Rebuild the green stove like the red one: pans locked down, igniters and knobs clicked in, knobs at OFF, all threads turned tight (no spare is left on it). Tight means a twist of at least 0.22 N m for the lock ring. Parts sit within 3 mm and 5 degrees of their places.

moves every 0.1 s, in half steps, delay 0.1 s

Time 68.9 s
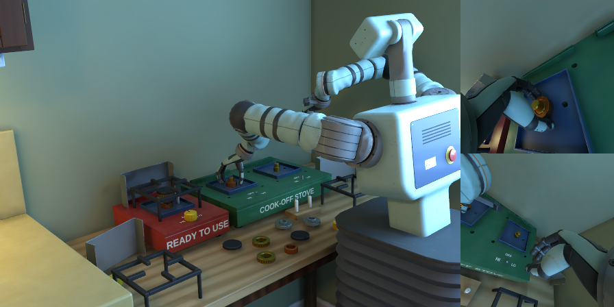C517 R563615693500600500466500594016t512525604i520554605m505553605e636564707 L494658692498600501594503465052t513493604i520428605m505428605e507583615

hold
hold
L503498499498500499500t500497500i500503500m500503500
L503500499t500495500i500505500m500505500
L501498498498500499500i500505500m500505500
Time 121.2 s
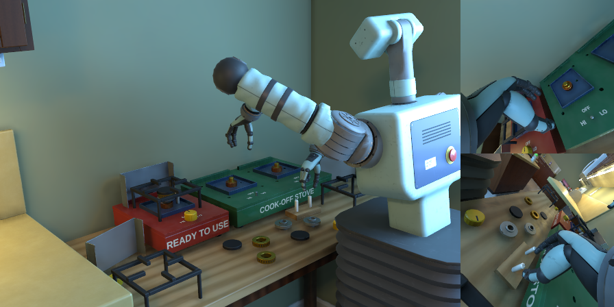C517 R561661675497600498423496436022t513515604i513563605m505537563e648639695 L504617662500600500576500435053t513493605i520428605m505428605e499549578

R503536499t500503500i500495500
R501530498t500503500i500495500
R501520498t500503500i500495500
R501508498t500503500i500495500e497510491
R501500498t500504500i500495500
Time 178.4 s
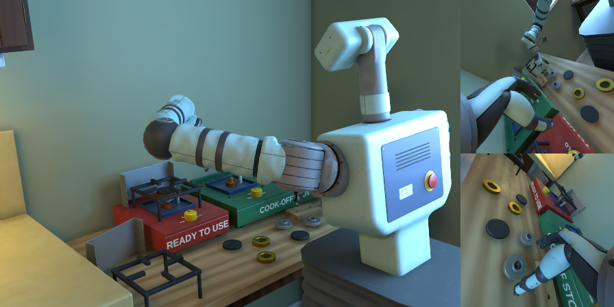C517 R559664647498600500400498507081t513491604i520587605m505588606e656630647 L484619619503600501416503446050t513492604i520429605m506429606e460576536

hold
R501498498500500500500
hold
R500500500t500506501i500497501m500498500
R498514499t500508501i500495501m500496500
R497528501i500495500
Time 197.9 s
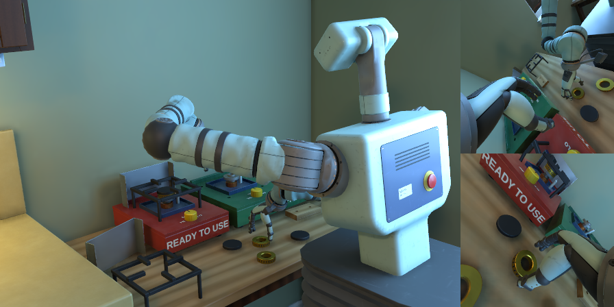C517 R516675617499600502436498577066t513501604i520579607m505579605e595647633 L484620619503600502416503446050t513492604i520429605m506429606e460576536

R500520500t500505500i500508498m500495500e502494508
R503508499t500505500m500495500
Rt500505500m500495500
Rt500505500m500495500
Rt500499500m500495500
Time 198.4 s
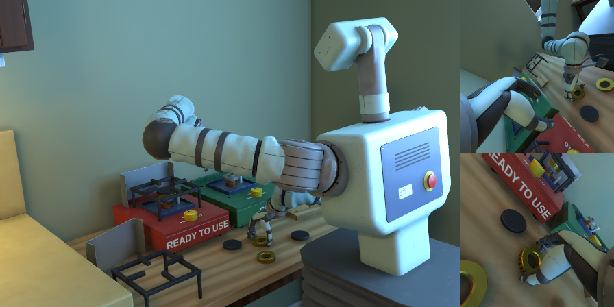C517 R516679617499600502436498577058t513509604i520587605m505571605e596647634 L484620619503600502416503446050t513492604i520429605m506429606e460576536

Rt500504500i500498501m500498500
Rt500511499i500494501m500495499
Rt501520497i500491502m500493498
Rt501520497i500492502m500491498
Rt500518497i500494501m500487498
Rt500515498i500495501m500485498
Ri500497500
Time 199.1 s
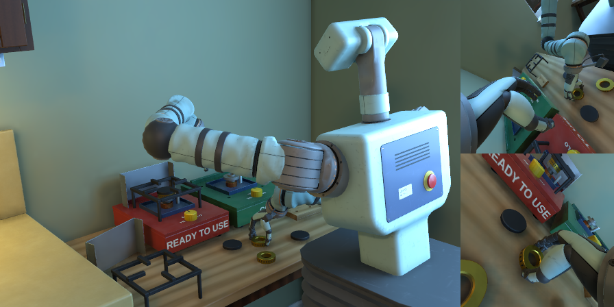C517 R516679617499600502436498577049t514514604i520577607m505573605e596647634 L484620619503600502416503446050t513492604i520429605m506429606e460576536

Rt499516497i500498500m500484497
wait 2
R503488499
R502476501
R503462507
R504448515
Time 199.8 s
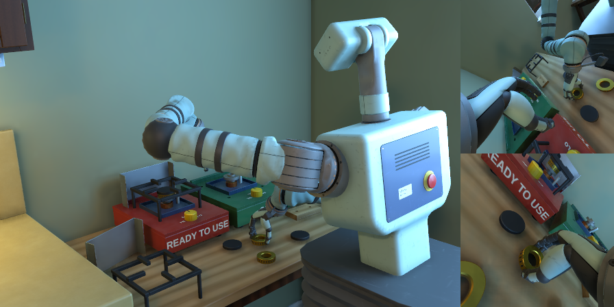C517 R516677617499600502436498577048t514513604i520575607m505573605e596647634 L484620619503600501416503446050t513492604i520429605m506429606e460576536

R509436533e500482522
R513432552
R516434572
R519440586
R521448594
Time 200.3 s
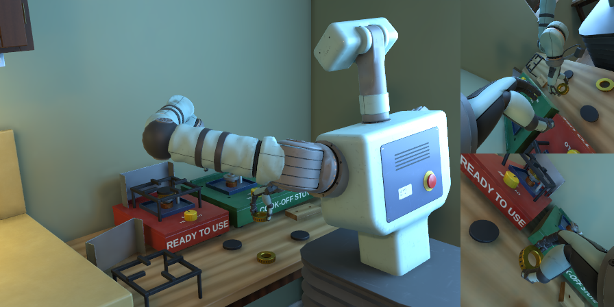C517 R518661629499600502436498577048t514513604i520575607m505573605e598642641 L484620619503600502416503446050t513492604i520429605m506429606e460576536

R521454597
R522460600
R522464600
R523468601
R522472602
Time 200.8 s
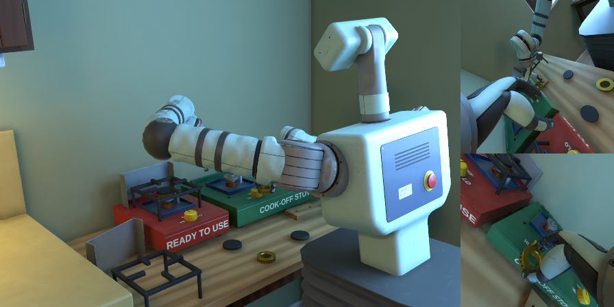C517 R524650656499600501436498577048t514513604i520575607m505573605e608632652 L484620619503600502416503446050t513492604i520429605m506429606e459576535

R522476602
R522478602
R522480602
R522484602
R522486602
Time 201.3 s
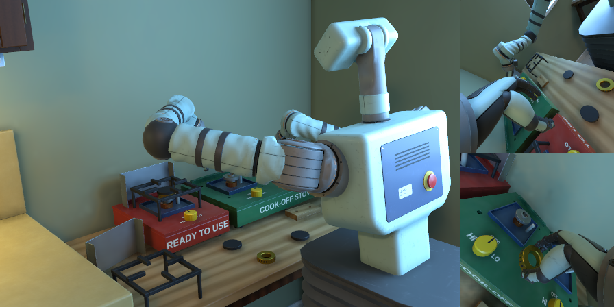C517 R530645685499600501436498577048t514513604i520575607m505573605e616624658 L484620619503600501416503446050t513492604i520429605m506429606e460576535

R522488602
R522492602
R521494601
R518500587t498517497
R515504571
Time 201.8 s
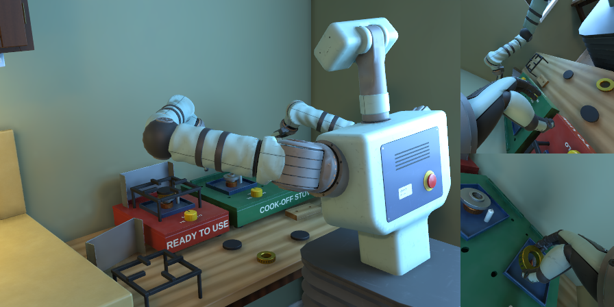C517 R536643715499600501436498577048t514513604i520575607m505573605e614617661 L484620619503600501416503446050t513492604i520429605m506429606e459576535

R511508548
R507510529
R503506509
R501500498
hold
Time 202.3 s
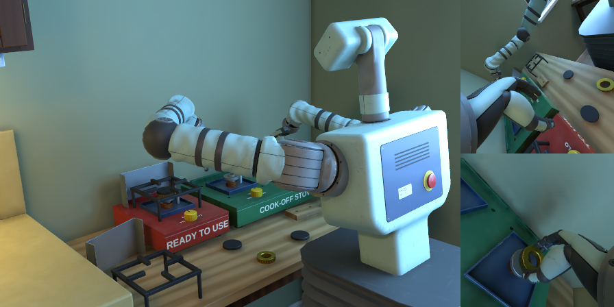C517 R538645728499600502436498577048t512513604i520575607m505573605e610613661 L484620619503600501416503446050t513492604i520429605m506429606e459576535

hold
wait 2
R499494494
hold
hold
Rt501517497
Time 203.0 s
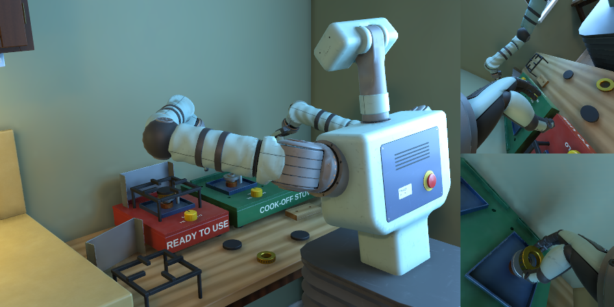C517 R538646727499600502436498577048t512513604i520575607m505573605e610614661 L484620619503600501416503446050t513492604i520429605m506429606e459576535

hold
R499496497
R501500496499500502500
R501506496
R501508496499500502500
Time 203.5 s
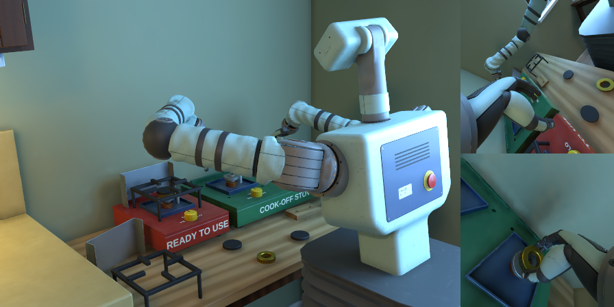C517 R538646727498600501436498577048t513513604i520575607m505573605e610614661 L484620619503600501416503446050t513492604i520429605m506429606e459576535

R502506497
R502502497
hold
R501498496
R502502497
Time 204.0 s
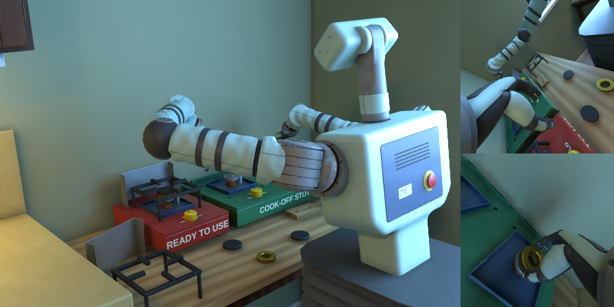C517 R538648727497600501436498577048t513513604i520575607m505573605e610615661 L484620619503600501416503446050t513492604i520429605m506429606e459576535

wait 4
Rt500513498m500488498
Rt500504500m500496500
Rt500499500i500501500m500501500
Rt500499500i500502500
Rt500499500i500503500m500502500
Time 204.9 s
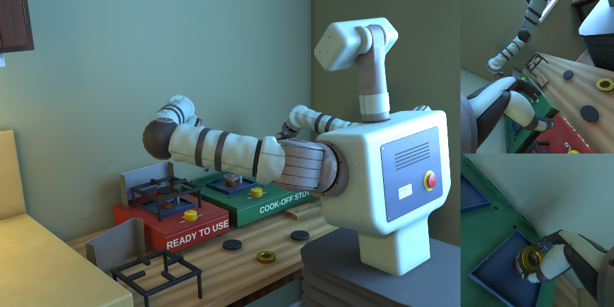C517 R538649727497600501436498577050t513511605i520575608m505574606e610615661 L484620619503600501416503446050t513492604i520429605m506429606e459576535

Rt500498500i500503500m500502500
Rt500493500i500504499m500506500
Rt500483500i500507499m500510500
Rt500483500i500508498m500510500
Ri500508498
Ri500505498
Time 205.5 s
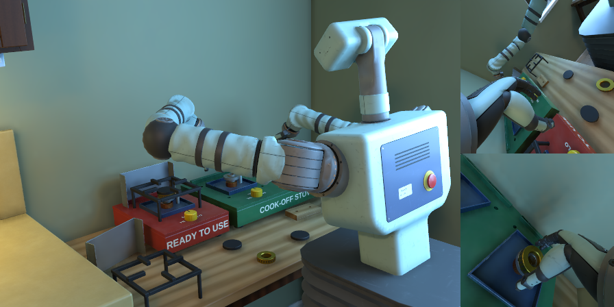C517 R538649727497600501436498577078t513494605i520585606m505585606e610615661 L484620619503600501416503446050t513492604i520429605m506429606e459576535

Ri500503499
hold
hold
R501494498
R501480498
R500466493i500499501
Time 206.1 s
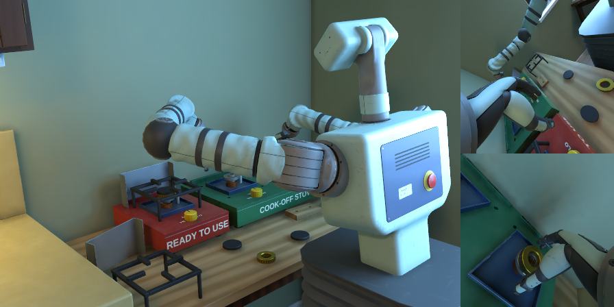C517 R538649727498600501436498577081t513492604i520588605m505587606e610615661 L484620619503600501416503446050t513492604i520429605m506429606e459576535

R497458469500498500500i500498501
R495458443500496500500
R491468421500496500500
R489482403500496500500e528514498
R487490394500494500500
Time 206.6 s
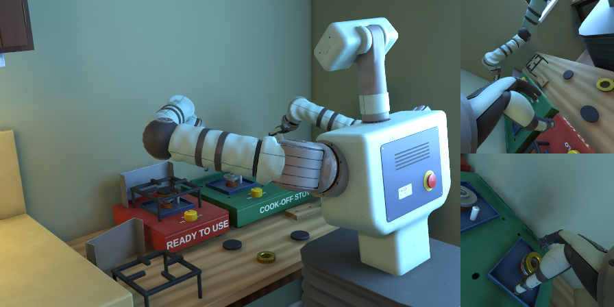C517 R536640716497600501434497575081t513492604i520587605m505587606e614616661 L484620619503600501416503446050t513492604i520429605m506429606e459576535

R487494392498494499500
R486498393497494501500
R487500394497494501500
R487502394498494499500
R486504393498494499500
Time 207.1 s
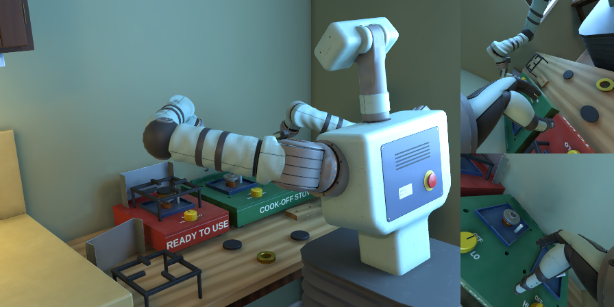C517 R532639688497600502431497572081t513492604i520586605m505587606e620620660 L484620619503600501416503446050t513492604i520429605m506429606e460576535

R486504393498494499500
R487506394500494500500
R487508394500494500500
R487510394498494499500
R487510394497494501500
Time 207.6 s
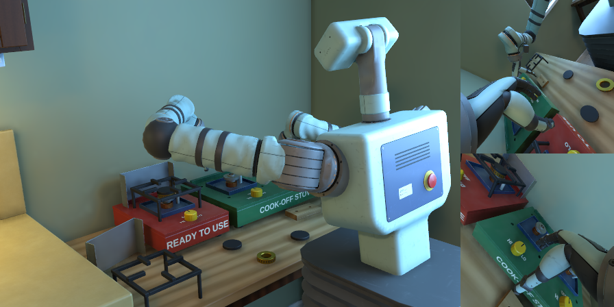C517 R528642659497600502427497568081t513492604i520586605m505587606e615624658 L484620619503600501416503446050t513492604i520429605m506429606e460576535

R486512396498494499500
R488514397498494499500
R488516397500494500500
R487518399500494500500
R488522400500494500500e447530461
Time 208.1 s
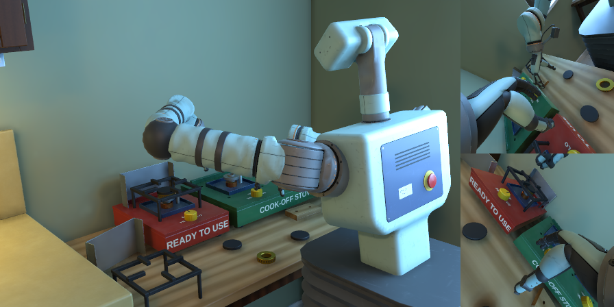C517 R524646631498600502423497564081t513492604i520586605m505587606e602629652 L484620619503600501416503446050t513492604i520429605m506429606e460576536

R488526400500494500500
R489530403498494499500
R489536406498494499500
R491542409499494502500
R492546427499496502500
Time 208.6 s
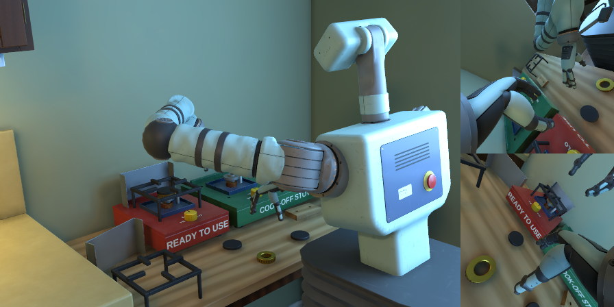C517 R519655604498600502420497560081t513492604i520586605m505587606e588637639 L484620619503600501416503446050t513492604i520429605m506429606e459576536

R494548448500496500500
R500540471
R503530488
R502516497
R503502499
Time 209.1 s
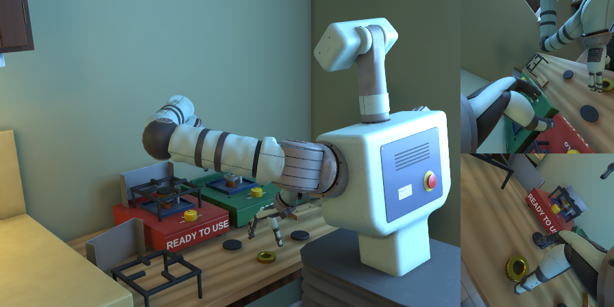C517 R518667591498600502418497558081t513492604i520586605m505587606e585642632 L484620619503600502416503446050t513492604i520429605m506429606e460576536

hold
hold
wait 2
R503496502
hold
hold
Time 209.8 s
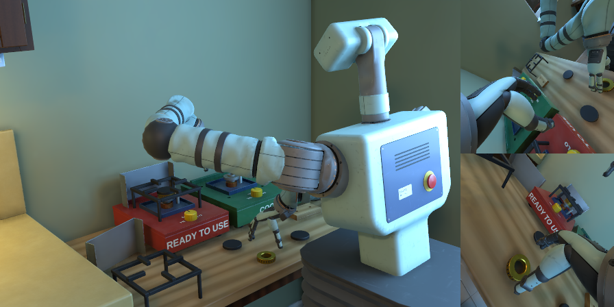C517 R518668591498600502418497558081t513492604i520586605m505587606e585642632 L484620619503600502416503446050t513492604i520429605m506429606e459576536

hold
R504514501t500506500i500496500m500496499
R506532499497500501500
R504538498t500506500i500496500m500495500e508496510
R503536499t500505500i500496500m501494500
R503528499t500506500i500495500m501494500
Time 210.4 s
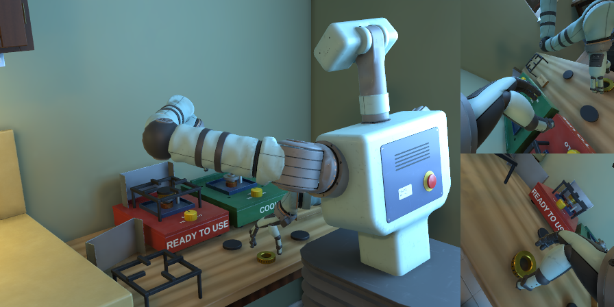C517 R518674591498600501418498558071t513498604i520582605m505583605e587642633 L484620619503600502416503446050t513492604i520429605m506429606e459576536

R503520499t500506500m500495500
R503508499t500506500i500496500m500495500
Rt500506500i500496500m500495500
Rt500505500i500496500m500495500
Rt500505500i500496500m500495500
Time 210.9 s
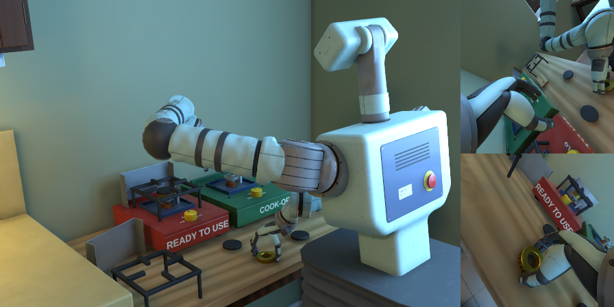C517 R518679591498600501418498558056t513506604i520576605m505574605e588643633 L484620619503600502416503446050t513492604i520429605m506429606e460576536

Rt500504500i500496500m500495500
Rt500499500i500496500m500500501
Ri500495500m500501500
Rt500507500i500498500m500497500
R503498499t500516499i500495500m500493499
Rt501522497i500493500m500490498
Ri499492499
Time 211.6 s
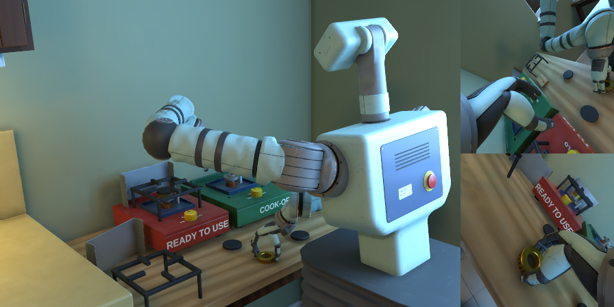C517 R518679591498600501418498558049t513509605i520571605m505571605e588643633 L484620619503600502416503446050t513492604i520429605m506429606e460576536

Ri499490499m500489498
hold
hold
R501488498
R502478501
R501464506
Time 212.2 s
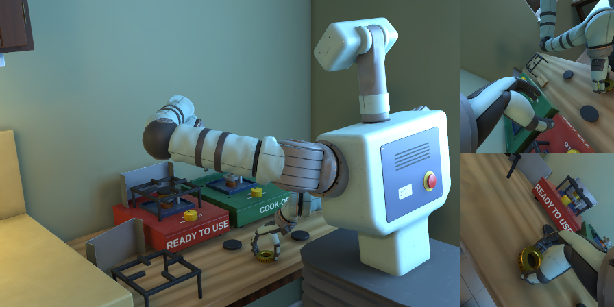C517 R518678591498600501418498558047t513511605i520570605m505571605e588643633 L484620619503600502416503446050t513492604i520429605m506429606e460576536

R499452512e492484512
R496440527
R491432545
R486434563
R484440576
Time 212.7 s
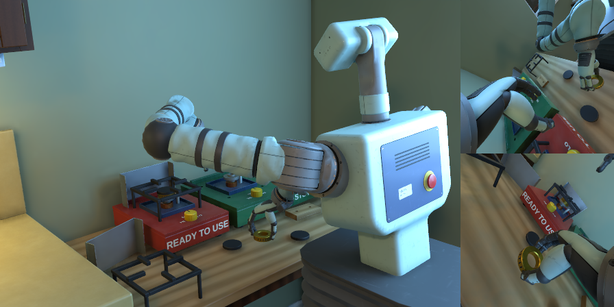C517 R516664599498600501418498558047t513511605i520570605m505570605e587638637 L484620619503600502416503446050t513492604i520429605m506429606e460576536

R481448584
R481454589
R481460589
R480464590
R481470591
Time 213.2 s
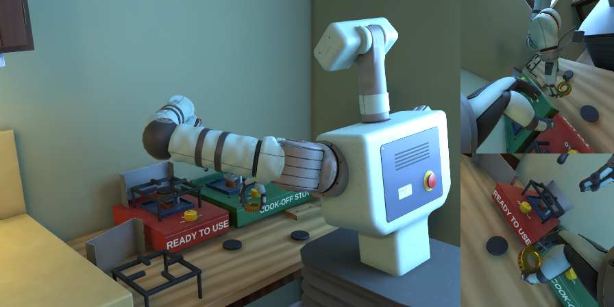C517 R510652623498600500418498557047t513511605i520570605m505570605e591628648 L484620619503600502416503446050t513492604i520429605m506429606e460576535

R480472593
R479474595
R479476595502500501500
R480480593t502520496
R479482595
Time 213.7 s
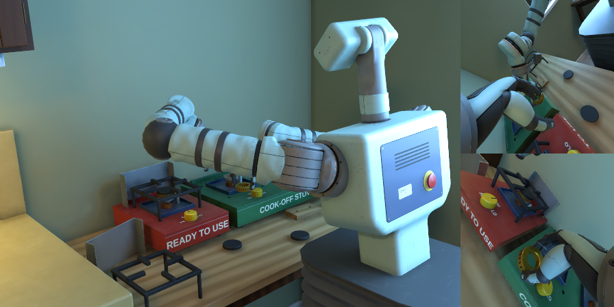C517 R504645650498600501418498557047t513511605i520570605m505570605e595620654 L484620619503600502416503446050t513492604i520429605m506429606e459576535

R479484595
R479488595
R479492595
R479496592
R482498580
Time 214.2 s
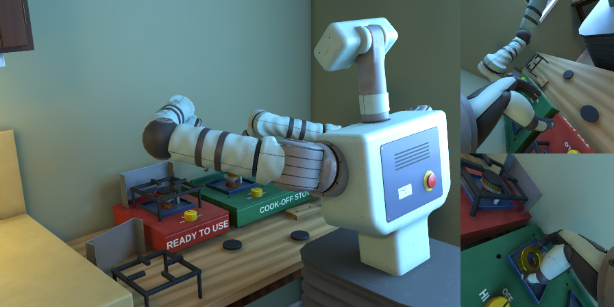C517 R498643677498600500418498557047t514511604i520570605m505570605e592614656 L484620619503600501416503446050t513492604i520429605m506429606e459576535

R487502566
R491508545
R495510525
R498506511
hold
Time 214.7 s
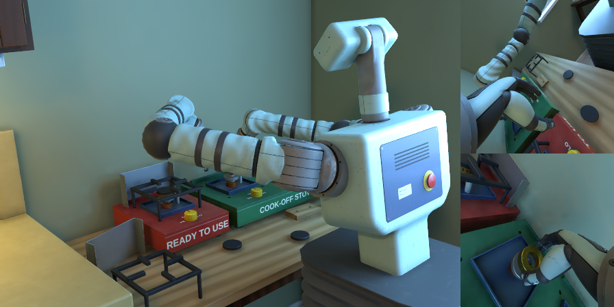C517 R495645692498600501418498557047t514511604i520570605m505570605e585609654 L484620619503600501416503446050t513492604i520429605m506429606e459576535

hold
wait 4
R503496495
hold
hold
hold
